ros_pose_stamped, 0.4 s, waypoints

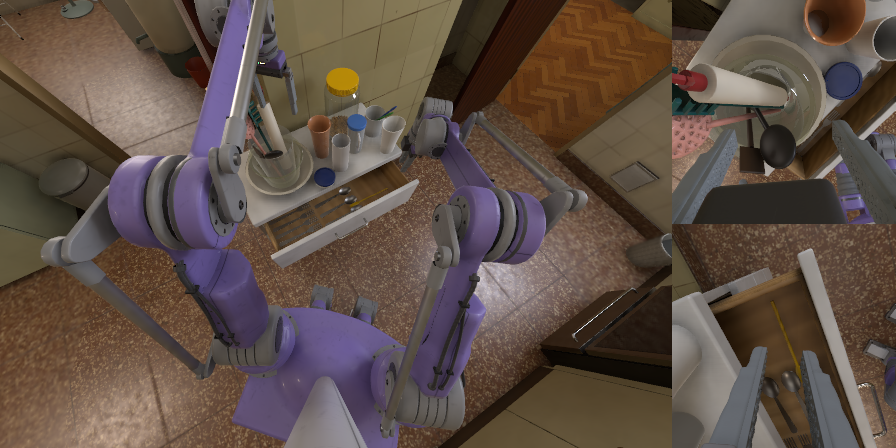R 567 -79 233, 4 8 -100, -95 -30 -6, 28. L 484 306 461, 0 0 -100, 0 -100 0, 80. Camera 14 15 931, 36 10 -93, 27 -96 0
right_pose: {position: {x: 0.5666, y: -0.0789, z: 0.2331}, orientation: {x: -0.807, y: 0.589, z: 0.008, w: 0.043}}
right_gripper: {position: 0.0280}
left_pose: {position: {x: 0.4844, y: 0.3062, z: 0.4607}, orientation: {x: -1.000, y: 0.000, z: 0.000, w: 0.000}}
left_gripper: {position: 0.0800}

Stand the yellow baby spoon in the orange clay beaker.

right_pose: {position: {x: 0.5784, y: -0.0598, z: 0.1370}, orientation: {x: -0.899, y: 0.434, z: 0.009, w: 0.048}}
left_pose: {position: {x: 0.4844, y: 0.3063, z: 0.4606}, orientation: {x: -1.000, y: 0.000, z: 0.000, w: 0.000}}
